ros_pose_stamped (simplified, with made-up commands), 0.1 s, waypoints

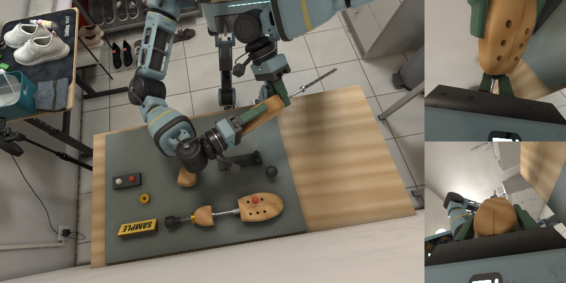R 501 -25 184, -47 88 -1, -5 -3 -100, 78. L 465 40 183, 69 37 -62, -55 -29 -79, 15. Base. Camera 793 -101 787, -35 -8 -93, 4 99 -10
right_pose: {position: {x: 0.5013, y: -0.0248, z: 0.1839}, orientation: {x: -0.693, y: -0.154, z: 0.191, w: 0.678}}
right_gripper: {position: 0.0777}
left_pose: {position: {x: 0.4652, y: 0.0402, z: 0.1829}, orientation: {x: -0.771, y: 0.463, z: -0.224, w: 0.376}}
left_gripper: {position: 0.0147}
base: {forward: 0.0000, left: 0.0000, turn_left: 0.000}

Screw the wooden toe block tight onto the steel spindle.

right_pose: {position: {x: 0.5008, y: -0.0254, z: 0.1844}, orientation: {x: -0.699, y: -0.113, z: 0.232, w: 0.667}}
right_gripper: {position: 0.0676}
left_pose: {position: {x: 0.4649, y: 0.0401, z: 0.1832}, orientation: {x: -0.771, y: 0.466, z: -0.223, w: 0.372}}
left_gripper: {position: 0.0000}
base: {forward: 0.0001, left: -0.0003, turn_left: 0.000}
